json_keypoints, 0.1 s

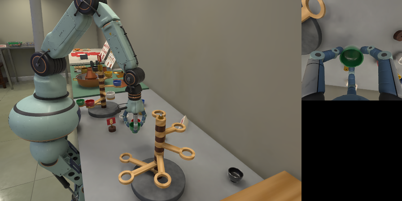R 317 -313 127, 0 1 -100, 30 95 1, 50, tips 0 -33 146, 29 17 146, -28 16 146. Base. Camera 54 -1020 595, 40 82 -40, 90 -43 2
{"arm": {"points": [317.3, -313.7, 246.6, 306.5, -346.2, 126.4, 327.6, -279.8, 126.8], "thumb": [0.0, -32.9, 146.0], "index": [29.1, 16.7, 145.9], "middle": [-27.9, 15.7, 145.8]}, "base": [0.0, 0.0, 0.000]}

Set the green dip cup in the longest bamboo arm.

{"arm": {"points": [284.6, -354.6, 252.0, 273.0, -379.4, 132.0, 296.3, -329.3, 132.1], "thumb": [0.0, -22.9, 142.9], "index": [17.1, 8.1, 141.1], "middle": [-16.3, 9.7, 141.8]}, "base": [0.0, -0.2, 0.000]}
